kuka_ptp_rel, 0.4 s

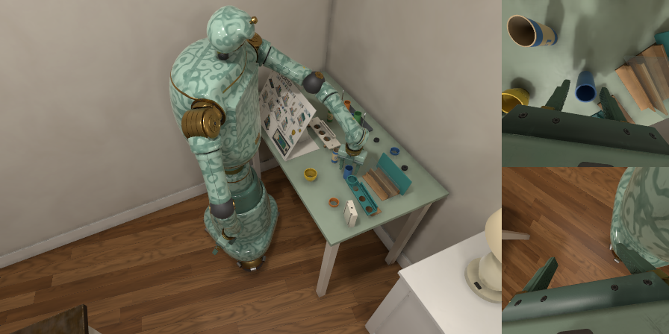R joints 23 26 -120 52 -121 33 -121, 22 -298 509, -41 -5 -91, 20 97 -15, 110. L joints 70 5 -89 47 97 -85 149, 544 62 820, 0 -1 -100, 98 -20 0, 56. Torso joints 381. Base. Camera 497 -907 1956, -26 59 -77, 95 31 -8

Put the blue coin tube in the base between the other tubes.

L: PTP_REL {A1 -0.69, A2 -0.67, A3 0.07, A4 -1.68, A5 -0.60, A6 0.97, A7 -1.23}
